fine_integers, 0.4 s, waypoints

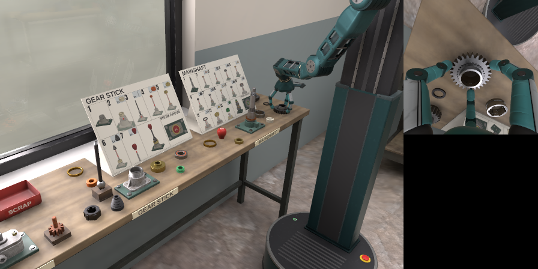R -155 -411 26, 0 0 -100, 99 17 0, 81, tips 0 -49 153, 43 25 153, -41 23 153. Base. Camera 1357 481 739, -64 -62 -46, -70 71 2
-15498,-41063,2642,-20203,-23989,-16,8072,0,-4929,15283,4308,2487,15269,-4066,2347,15256,0,0,0

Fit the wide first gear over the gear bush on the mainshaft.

-15483,-41051,2641,-20201,-23987,-25,5046,0,-1655,14316,391,219,13736,-279,197,13633,3,0,0
